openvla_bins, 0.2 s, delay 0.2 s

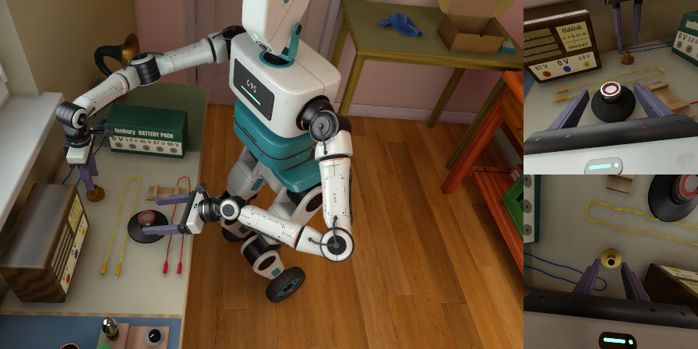R -531 16 1279, -10 67 73, 8 74 -67, 48. L -322 124 1228, -94 12 33, 15 -71 68, 100. Base. Camera 1081, 11 -67 -73

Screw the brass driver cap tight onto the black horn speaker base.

128 128 128 128 128 128 96 128 128 128 128 128 128 199 128 128 128
